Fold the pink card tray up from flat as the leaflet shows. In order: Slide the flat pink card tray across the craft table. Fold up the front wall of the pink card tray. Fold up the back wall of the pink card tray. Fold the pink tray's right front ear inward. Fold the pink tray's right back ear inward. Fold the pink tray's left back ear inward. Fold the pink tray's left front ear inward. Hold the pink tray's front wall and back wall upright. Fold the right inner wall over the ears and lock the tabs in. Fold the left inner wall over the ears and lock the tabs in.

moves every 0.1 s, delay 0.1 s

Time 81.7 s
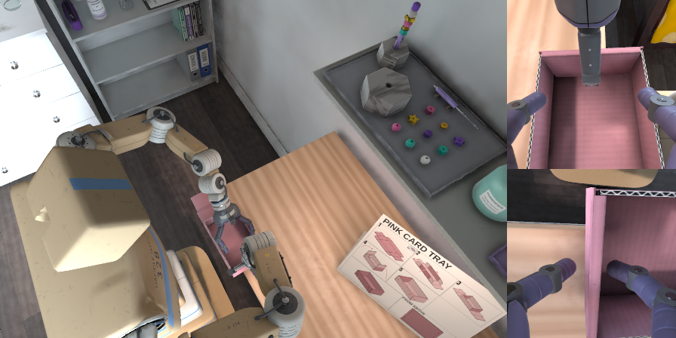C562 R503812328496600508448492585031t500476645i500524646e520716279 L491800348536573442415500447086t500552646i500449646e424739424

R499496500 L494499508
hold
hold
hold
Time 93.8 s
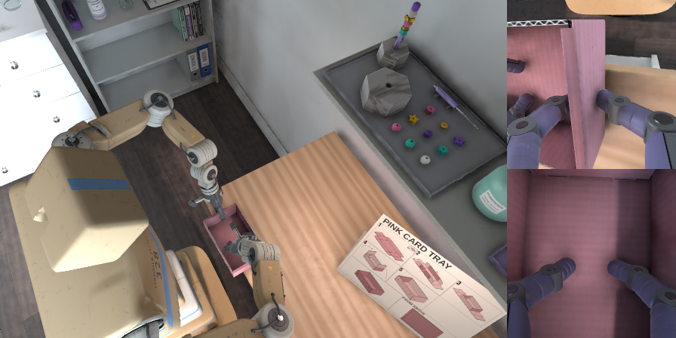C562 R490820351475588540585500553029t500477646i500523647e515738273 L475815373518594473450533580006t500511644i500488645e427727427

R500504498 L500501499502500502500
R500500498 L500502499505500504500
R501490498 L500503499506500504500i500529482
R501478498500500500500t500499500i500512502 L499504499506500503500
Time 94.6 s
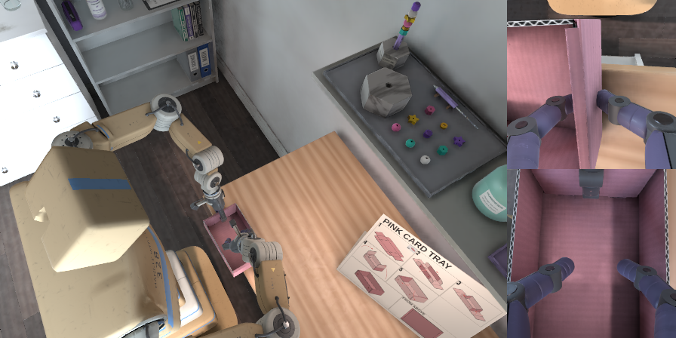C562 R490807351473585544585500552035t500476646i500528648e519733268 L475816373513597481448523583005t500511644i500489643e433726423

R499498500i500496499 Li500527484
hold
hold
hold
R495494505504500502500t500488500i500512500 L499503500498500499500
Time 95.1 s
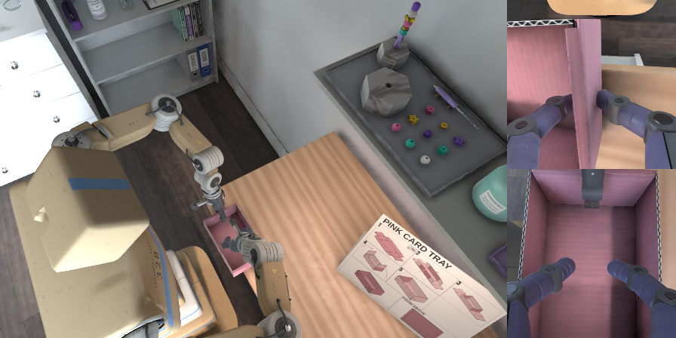C562 R489806351472585544585500553029t500477646i500522647e519733268 L475816373513597481448523583005t500511644i500489643e433726423

R491489511506500504500t500476500i500524500 L499503500497500498500
R488490515507500504500t500478500i500523500e499502502 L499503500497500498500
R487493516507500504500 L499503500498500498500e496501503
R488494517507500505500
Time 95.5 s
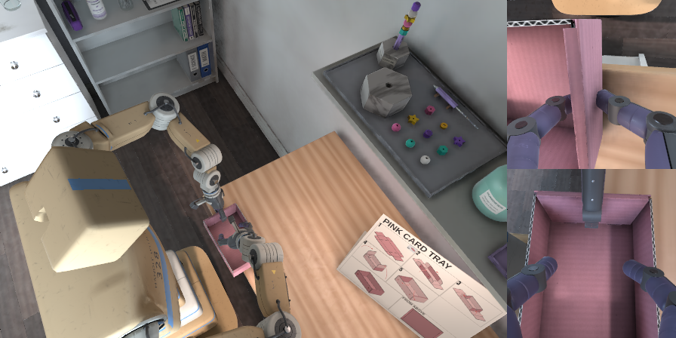C562 R485803356468580551585500553073t500454646i500544647e518735268 L475816373515596478449527582005t500510644i500489643e431726425

R488496517507500505500 L499503499499500500500
R487499517507500504500
R486500519507500504500
R488502518507500504500
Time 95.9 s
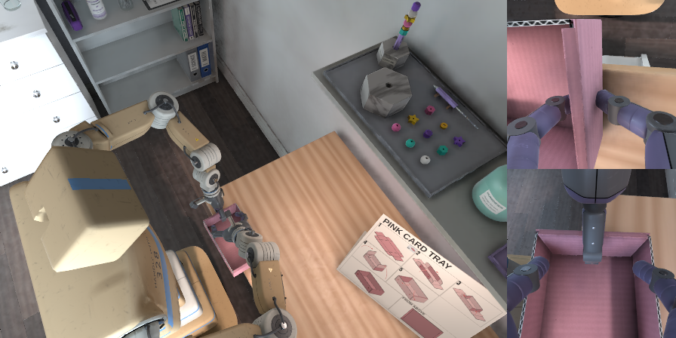C562 R480802365463572559585500553079t500452646i500547647e515739271 L475816373515596477449527582005t500510644i500489643e431726425

R488503517506500503500
R492501510504500502500
hold
R500499499
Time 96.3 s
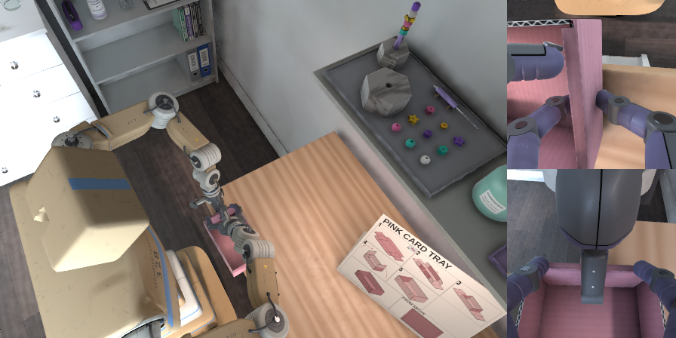C562 R476803371460566563585500553079t500452646i500547647e512742273 L475816373515596477449527582005t500510644i500489643e431726425

hold
R502499498
R512498490499500499500
R524498481
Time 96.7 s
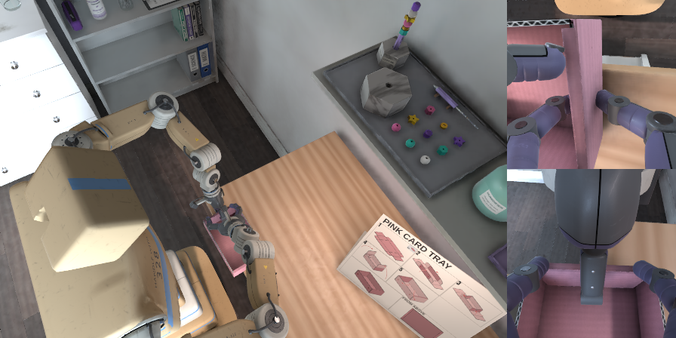C562 R477803370460566563585500553079t500452646i500547647e513742272 L475816373515596477449527582005t500510644i500489643e431726425

R529500475498500499500
R527503474498500499500
R517507483e506495489 L499502500497500498500
R506509494 L498501500493500495500
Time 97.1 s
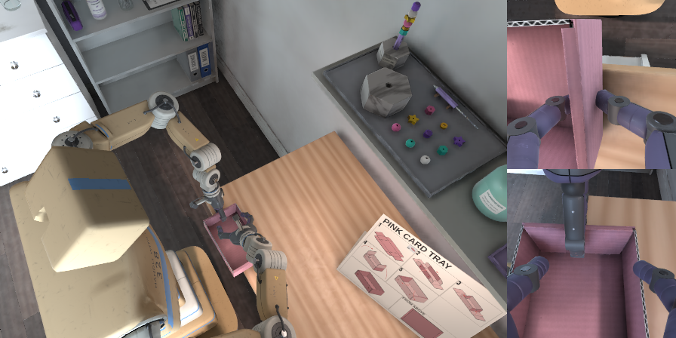C562 R489804360461568562585500553079t500452646i500547647e517739264 L475816373515596477449528581005t500510644i500489643e430726426

L498500500490500493500t500482491i500527485
R498504499 L498499501489500493500
L498499500491500494500
L499499500494500496500
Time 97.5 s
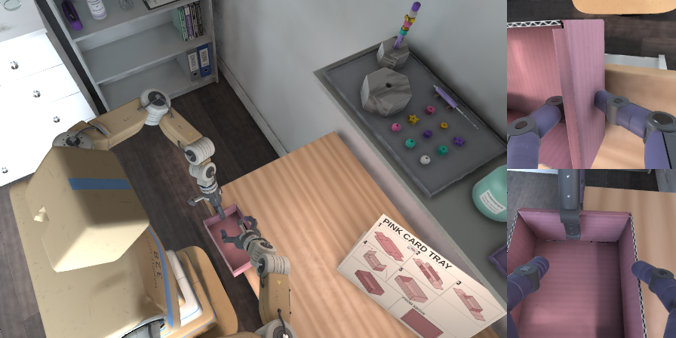C562 R490805360462568563585499553078t500452646i500546646e517740263 L475816374524590463452544576004t500509643i500488645e420729431

Ri500502501 Lt500484492i500529483
L499499498501500500500
Ri500502501 L500499497506500504500
L500500497509500506500
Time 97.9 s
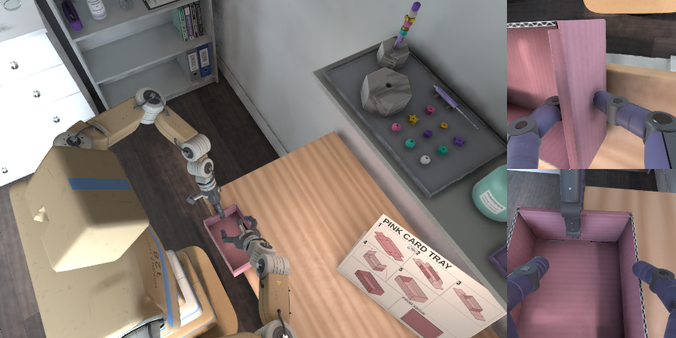C562 R490805360462568563585498553078t500452646i500547646e517740263 L475816374524590463452544576004t500509643i500488645e422729430

Ri500503501 L501502497511500507500
R499502499 L500503497511500507500
R499498499 L500503497509500506500
R497493501i500503501 L500504498506500504500
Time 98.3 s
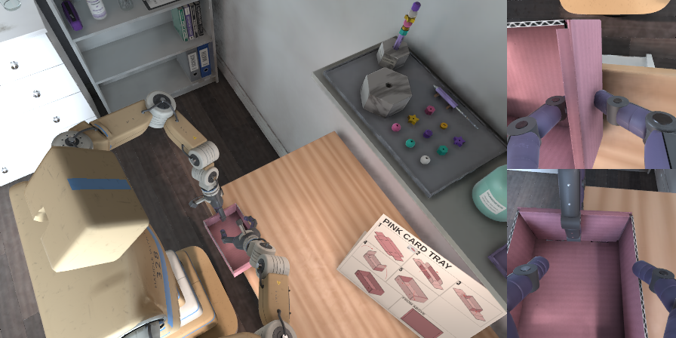C562 R490805360462568563585499553078t500452646i500547647e517739263 L475816373515596478449527582003t500509643i500489644e432726424

R485491511
R473492521501500501500i500499500
R469497525502500502500i500498499
R472500522
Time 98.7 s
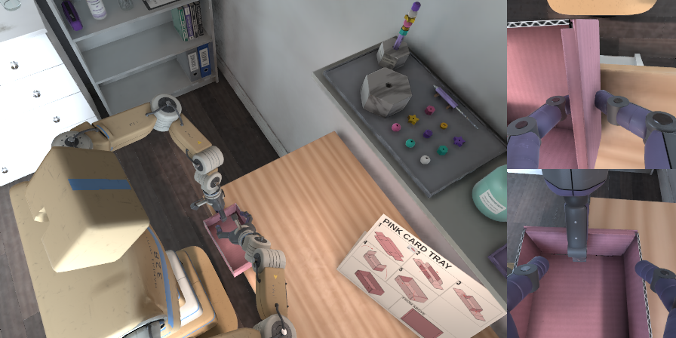C562 R482802366461567563585500553081t500452646i500549647e514741270 L475816373513597481448523583003t500509643i500489643e433726423

R482500512501500501500
hold
R499499499
hold
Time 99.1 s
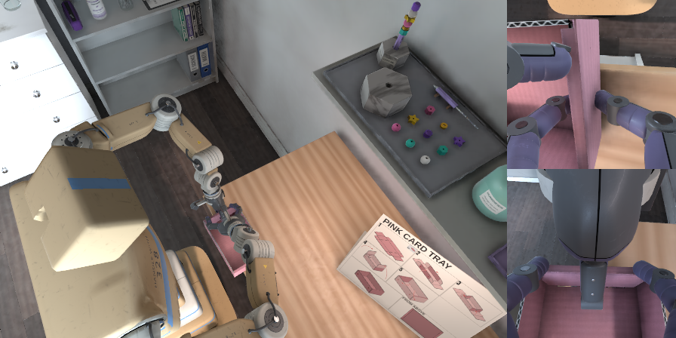C562 R476803371460566563585501553079t500452646i500547646e512743273 L475816373513597481448523583003t500509643i500489643e433726423

hold
R500502499501500500500
R500506499502500501500
R500508498 L499505499501500501500
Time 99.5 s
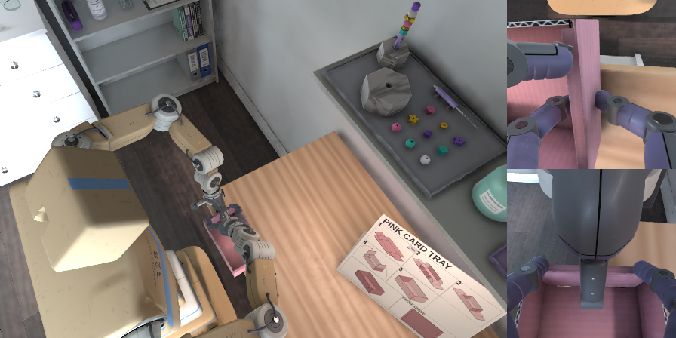C562 R476804371459564565585500553079t500452646i500547646e511744273 L475816373513597481448523583003t500509643i500489643e433726423

R501509497 L499507499503500502500
R501513496 L500508498503500502500
R501518495 L500509498503500502500t500483491i500526486
R502522494i500501501 L499509499
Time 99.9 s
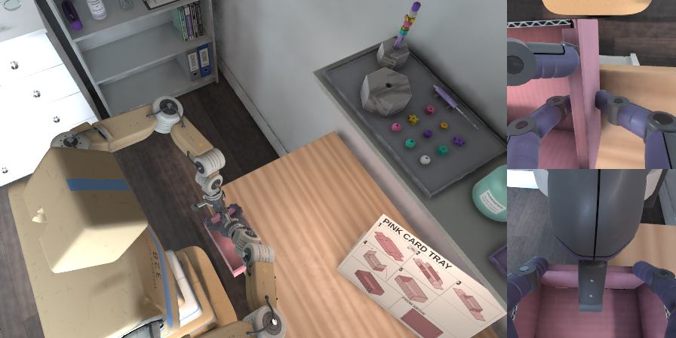C562 R476805371458562566585500553079t500451646i500547646e510745272 L475816373510598485448518583003t500509643i500490643e436726420

R502526493
R501526493t500502501i500502502
R500500500500500500500t500505501i500501502 L500500500500500500500
hold
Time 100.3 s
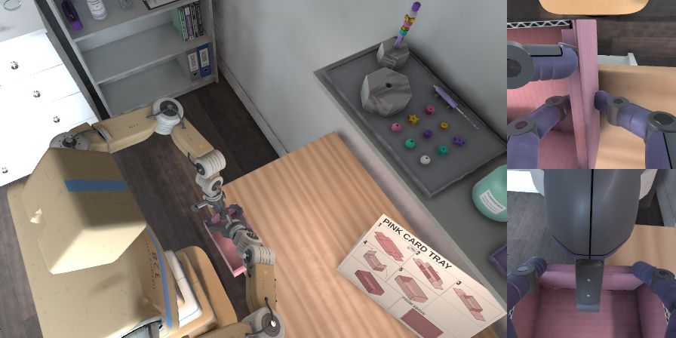C562 R477805371458561567584500553078t500451646i500546646e510746271 L475816373510598485448518584003t500508642i500489643e436726420

R500500502t500504501i500501502 L500501500
Rt500501500
hold
Rt500494499i500508500
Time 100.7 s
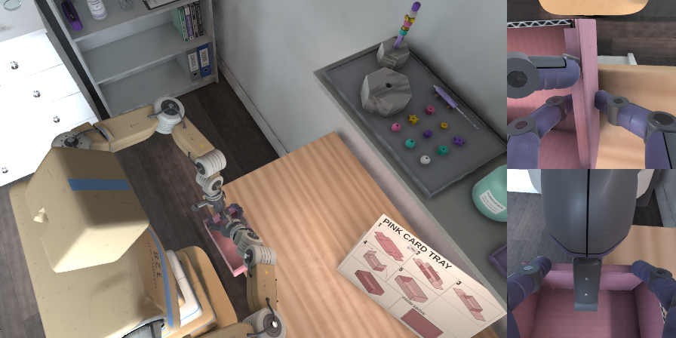C562 R477805372458560568585499553076t500454646i500546648e510746271 L475816373510598485448518584003t500509643i500489643e436726420

R498495497498500499500t500493500i500509500
R501490494496500499500t500494500i500510500 L501501500
R516489490495500498500i500503499 L507501504
R532492485494501497500i500499499 L516501510500501500500
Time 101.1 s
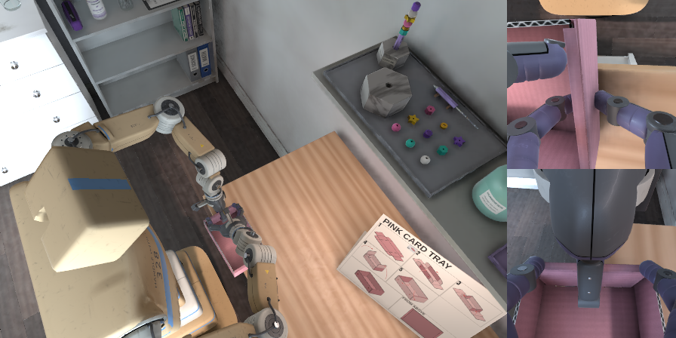C562 R480802369460565565585500553091t500447646i500555648e513743270 L477816374510598485448518584003t500508642i500489644e437725420

R541495482494501497500i500497499e515479494 L525501515
R543496482494501496500e514478495 L531501519501501500500
R543495483494501496500 L529501518501501499500
R540495484494501496500 L522501515500501499500
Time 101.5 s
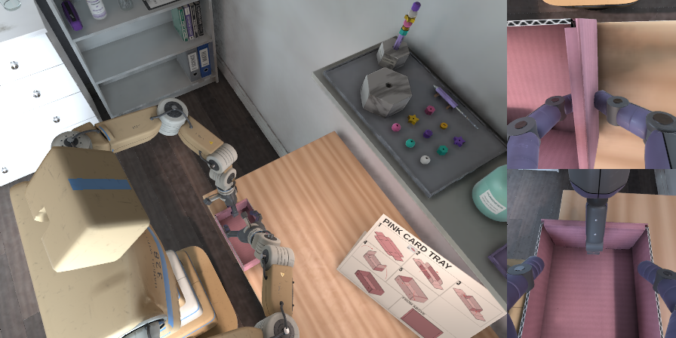C562 R499801361464572560586500551088t500447646i500552647e519734267 L488816380509598485450518585003t500508642i500489644e441723416

R525496490 L513501510
R510498496
hold
hold
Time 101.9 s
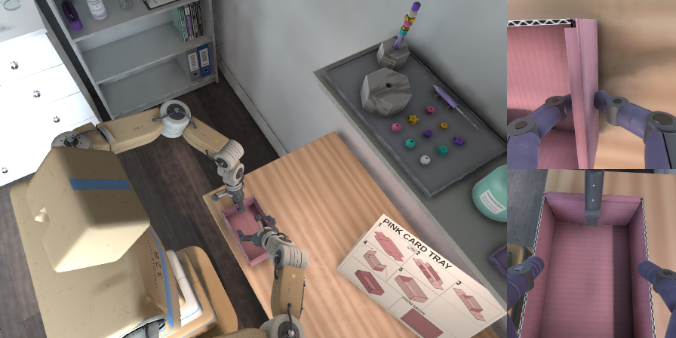C562 R506800359466574557586500551088t500447646i500552647e520732266 L492816382510598485450518585003t500508642i500488644e442723415

L500501501501500500500
hold
hold
R498499500
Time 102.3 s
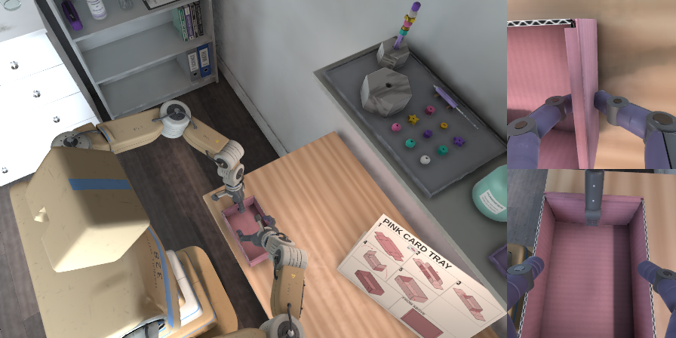C562 R505800359466574557586500551088t500447646i500552647e520732266 L492816382509598485451517585003t500508642i500488644e442723415

hold
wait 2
L499499500t500491496i500516493
L499496499501499501500t500499500i500502500
L500496498503500502500t500502500i500498500
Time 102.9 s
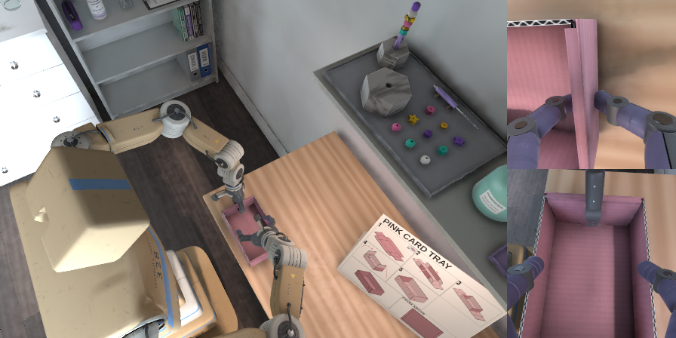C562 R505800359466574557586500551088t500447646i500552647e520732266 L492816382509599486450517585004t500509643i500488644e442723414

L500495498504500503500t500503500i500496500
L499493499504500503500t500511500i500491500
L498490499504500502500t500517501i500485501
L499488499503500501500t500513502i500489502
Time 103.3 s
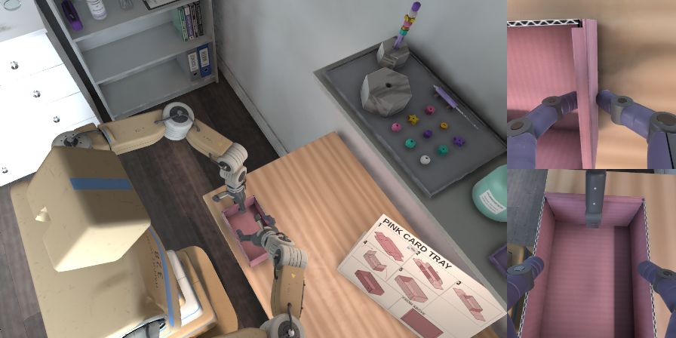C562 R505800359466574557586500551088t500447646i500552647e520732266 L492814382505599491450510586019t500517644i500481645e445720411

L499487499502500501500t500507502
L498491499
L499496499501500501500t500501501
L499498500
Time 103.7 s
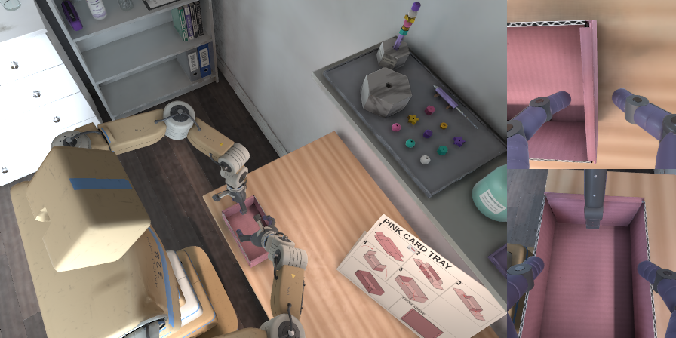C562 R505800359466574557586500551088t500447646i500552647e520732266 L492810382504600494450508586038t500528646i500473646e447718410

hold
Li500499500
hold
R502494493500499498500 L499494500t500512500i500488500
R508487479501498496500 L499485500t500524500i500476500
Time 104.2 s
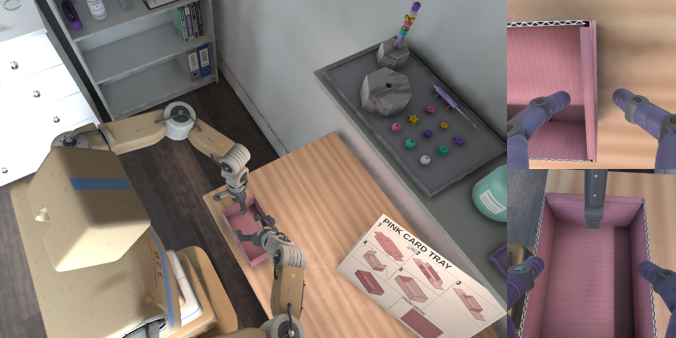C562 R505800359466575557586500551088t500447646i500552647e520731265 L492810382503600494450507586040t500529646i500472646e447718410

R511482469501496494500 L498475499498500498500t500523500i500477500
R512481467501495493500 L498470500495500497500
R511481467501494493500 L495468506493500495500
R511480467502494492500e506482469 L489469514493499493500e473485534
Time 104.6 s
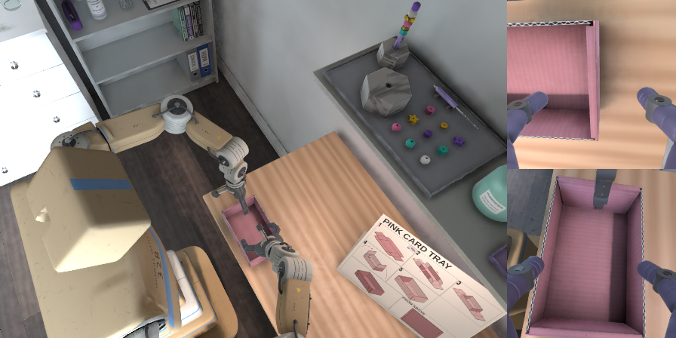C562 R510793346470577557583491556088t500447646i500552647e524726251 L492799382507599489450513586088t500553646i500448647e442712417

R510480467501494492500 L484471519494499491500
R508481467501494492500 L482474518494499490500
R508482466501493491500 L482476517493498489500
R509482465500493491500 L481477517493498489500
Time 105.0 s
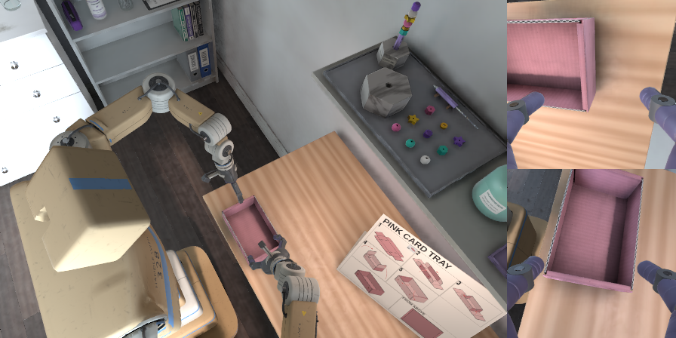C562 R515785331475579556576480562088t500447646i500552647e525719237 L486787390521596481451527583090t500554646i500447646e425709433

R507485473500494493500 L485483513494499491500
R502492488 L493492505
hold
L500499500
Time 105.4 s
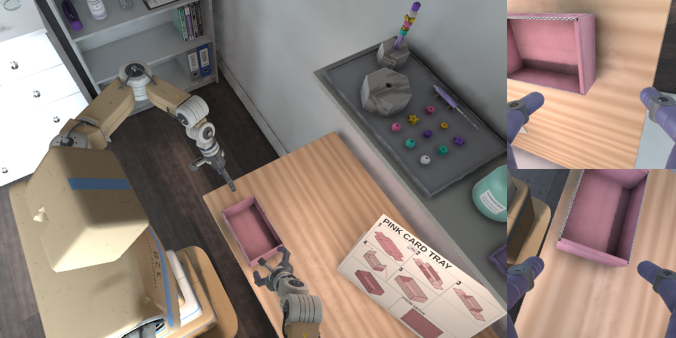C562 R517781322478581555569473567088t500447646i500552647e524716231 L482782394531592475454538580090t500554646i500447646e415709439

hold
hold
hold
hold
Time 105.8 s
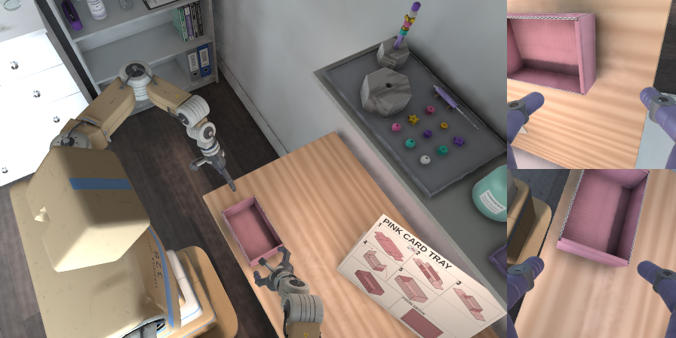C562 R517781322478581555569474567088t500447646i500552647e524716231 L482782394531592475453538580090t500554646i500447646e415709439

hold
hold
hold
R499499500
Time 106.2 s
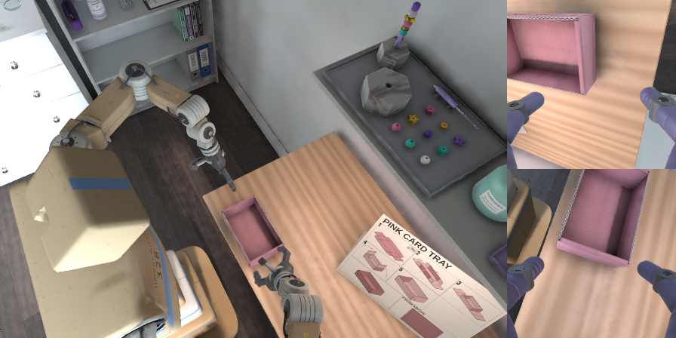C562 R518781322478581555569474567088t500447646i500552647e524716231 L482782394531592475453538580090t500554646i500447646e415709439

hold
hold
hold
hold
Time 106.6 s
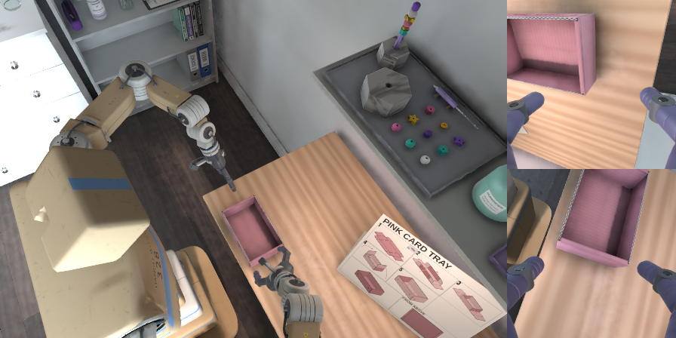C562 R518781323478581555569474567088t500447646i500552647e524716231 L482782394531592475453538580090t500554646i500447646e415709439

done
